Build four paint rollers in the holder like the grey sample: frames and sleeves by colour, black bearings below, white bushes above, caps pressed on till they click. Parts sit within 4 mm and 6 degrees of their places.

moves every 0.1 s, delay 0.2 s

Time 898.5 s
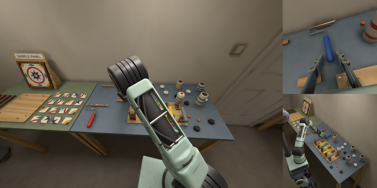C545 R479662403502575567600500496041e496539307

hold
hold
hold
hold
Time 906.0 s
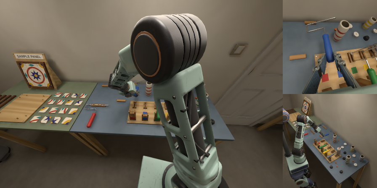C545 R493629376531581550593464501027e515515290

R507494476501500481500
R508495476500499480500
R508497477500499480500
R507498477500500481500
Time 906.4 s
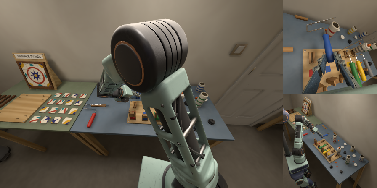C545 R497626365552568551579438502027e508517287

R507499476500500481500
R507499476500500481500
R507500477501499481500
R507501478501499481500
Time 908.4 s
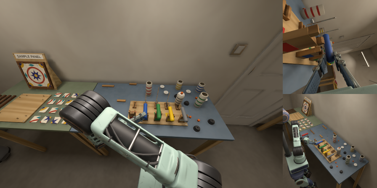C545 R508638332584498554497400501027e470554285

R500510500
R499508500498500501500
R499504500
hold
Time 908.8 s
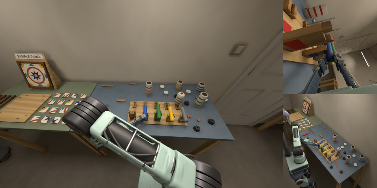C545 R508644332584497555496400500027e467561286

hold
hold
R500500500500500500500
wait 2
R500500500500500500521
hold
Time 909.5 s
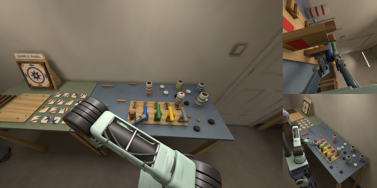C545 R508645333584498555497400501027e468561286

hold
hold
hold
hold
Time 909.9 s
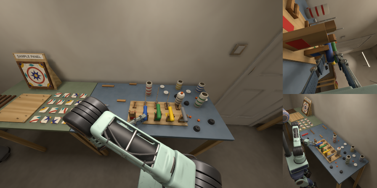C545 R508645333584498555497400501044e468561286

R498500499
R489500493
R479500487
R472501485500500502500
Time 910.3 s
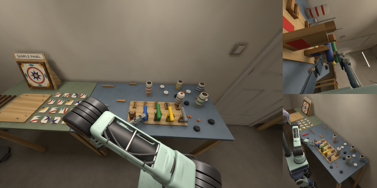C545 R507645332584498554497400501048e467561286

R469501487501500505500
R468501492502500510500
R467500498502499515500
R466500500502499518500e507482498
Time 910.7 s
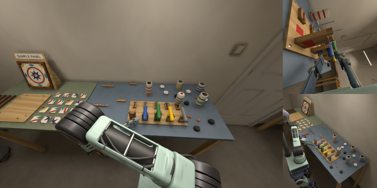C545 R495645326584502555502400500048e465561282

R465500501502499518500
R465500502502499518500
R465500501502498518504
R465500501502498519500
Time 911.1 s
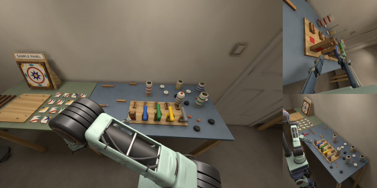C545 R480645326580522556528404498048e468555280

R465500501502499519507
R464500502502499519500
R464500501502499518509
R465500501502498518500
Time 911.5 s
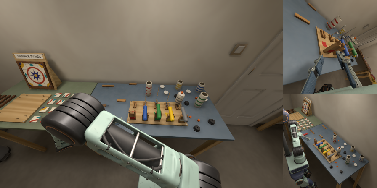C545 R464645326570542558554416496048e470548278

R465500501502498518504
R465500501502499518500
R465500501502499518500
R465500502502499519500
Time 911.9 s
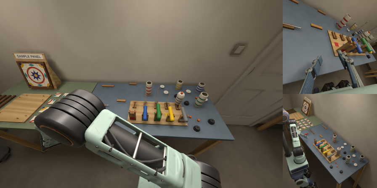C545 R448645326555558560575434495060e472544276

R465500501502499519500
R465501501502498518500
R464501501502498518503
R464501501502499519500e503495499
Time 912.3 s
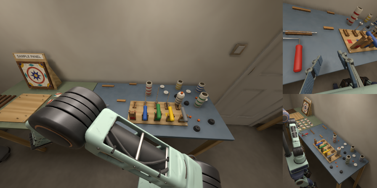C545 R433645327537569562590457494060e474541274

R464501501503499519500e502496499
R466503501502499518500
R468505500502498517500
R476506501501498513500
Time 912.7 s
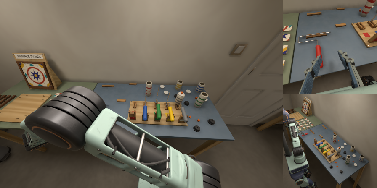C545 R417646327516574565598483494063e474539274

R487506500501499507500
R494504501
R498501500500500501500
hold
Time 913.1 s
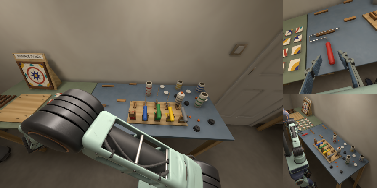C545 R409649327504574567600499495063e473540272

hold
R500509501500499500494
R501518501500499501488
R501524501
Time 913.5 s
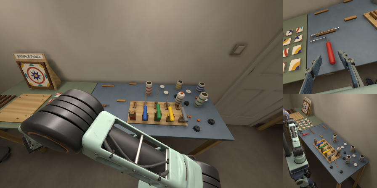C545 R408649327503575566600500495063e473540272

R500525500500500500491
R499521500
R500516500
R501509500
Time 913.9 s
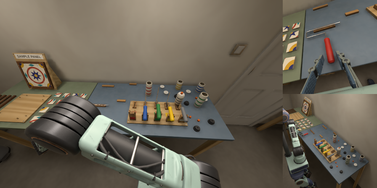C545 R408658327503575566600500496047e470545272

hold
hold
R500500500500500500493
hold
hold
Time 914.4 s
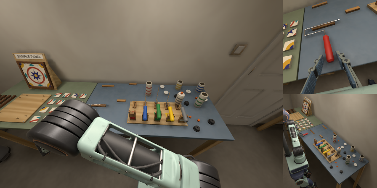C545 R409662327503575567600500496047e468548272

hold
R500500499500500500476
hold
hold
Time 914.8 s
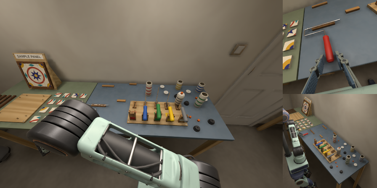C545 R409663327503575567600500496040e468548272

hold
hold
hold
hold
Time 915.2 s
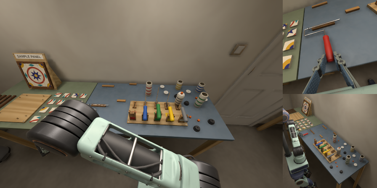C545 R409663327503575567600500496027e468548272

hold
R503489499499500498500
R508478498499500495500
R517471496500500491500
R526472493500500486500
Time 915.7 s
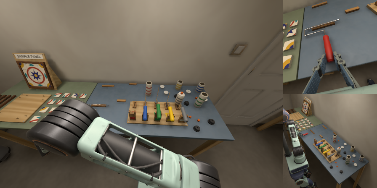C545 R409661327504575566600499496027e469547272

R530475493500500483500
R531479494500500481500
R532483495500500481500
R532484495499500481500
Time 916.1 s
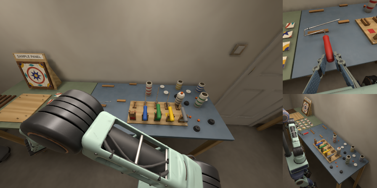C545 R417650325514574566599484497027e473540272

R532486496500501481500
R532487497500501481500
R531489499500500481500
R532489500499500481500e499504504
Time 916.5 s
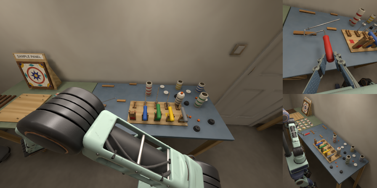C545 R433642323536567565589454497027e474538271

R532489501499500481500
R532489502500501481500
R531490502500501481500
R531491503500500481500
